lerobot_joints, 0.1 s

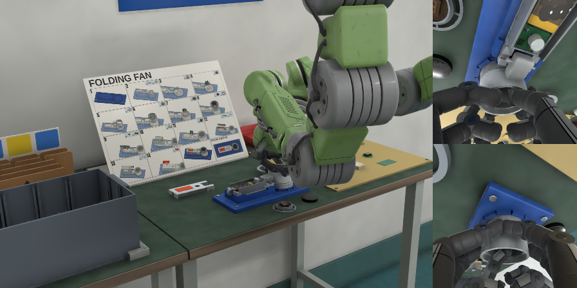R joints 7 -16 61 51 156 136 -70, 447 -130 826, -15 46 -87, -95 -31 0, 0, tips 19 -6 139, 18 3 137, -18 33 146, -18 -35 146. L joints -32 -10 36 81 161 105 9, 442 -104 833, 16 -39 -91, 98 16 11, 0, tips 0 -4 144, 18 -11 108, -18 -11 108, -18 11 108. Torso joints 719. Base. Camera -369 913 1327, 68 -67 -31, -71 -70 -3
{"right_j1.pos": 6.8, "right_j2.pos": -15.9, "right_j3.pos": 61.0, "right_j4.pos": 50.8, "right_j5.pos": 156.5, "right_j6.pos": 135.9, "right_j7.pos": -70.1, "right_grip.pos": 0, "right_thumb_x.pos": 18.9, "right_thumb_y.pos": -5.6, "right_thumb_z.pos": 139.0, "right_index_x.pos": 18.4, "right_index_y.pos": 3.1, "right_index_z.pos": 137.2, "right_middle_x.pos": -18.4, "right_middle_y.pos": 32.8, "right_middle_z.pos": 146.0, "right_ring_x.pos": -18.4, "right_ring_y.pos": -34.5, "right_ring_z.pos": 146.1, "left_j1.pos": -32.4, "left_j2.pos": -9.7, "left_j3.pos": 35.9, "left_j4.pos": 81.2, "left_j5.pos": 160.9, "left_j6.pos": 105.0, "left_j7.pos": 8.8, "left_grip.pos": 0, "left_thumb_x.pos": 0.0, "left_thumb_y.pos": -4.1, "left_thumb_z.pos": 144.5, "left_index_x.pos": 18.4, "left_index_y.pos": -11.1, "left_index_z.pos": 108.2, "left_middle_x.pos": -18.4, "left_middle_y.pos": -10.9, "left_middle_z.pos": 108.1, "left_ring_x.pos": -18.4, "left_ring_y.pos": 10.8, "left_ring_z.pos": 108.2, "t1.pos": 719.4, "forward.pos": 0.0, "left.pos": 0.0, "turn_left.pos": 0.0}

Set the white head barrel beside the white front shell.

{"right_j1.pos": 7.0, "right_j2.pos": -15.7, "right_j3.pos": 61.5, "right_j4.pos": 50.5, "right_j5.pos": 156.2, "right_j6.pos": 136.8, "right_j7.pos": -70.6, "right_grip.pos": 0, "right_thumb_x.pos": 18.7, "right_thumb_y.pos": 18.8, "right_thumb_z.pos": 120.9, "right_index_x.pos": 18.4, "right_index_y.pos": -31.2, "right_index_z.pos": 108.7, "right_middle_x.pos": -18.4, "right_middle_y.pos": -30.7, "right_middle_z.pos": 100.4, "right_ring_x.pos": -18.4, "right_ring_y.pos": 30.6, "right_ring_z.pos": 100.1, "left_j1.pos": -32.5, "left_j2.pos": -9.4, "left_j3.pos": 34.8, "left_j4.pos": 80.1, "left_j5.pos": 161.3, "left_j6.pos": 103.7, "left_j7.pos": 9.2, "left_grip.pos": 0, "left_thumb_x.pos": 1.0, "left_thumb_y.pos": 3.6, "left_thumb_z.pos": 148.6, "left_index_x.pos": 18.4, "left_index_y.pos": -11.0, "left_index_z.pos": 108.1, "left_middle_x.pos": -18.4, "left_middle_y.pos": -11.0, "left_middle_z.pos": 108.0, "left_ring_x.pos": -18.4, "left_ring_y.pos": 10.9, "left_ring_z.pos": 108.1, "t1.pos": 718.8, "forward.pos": -0.1, "left.pos": 0.1, "turn_left.pos": 0.0}
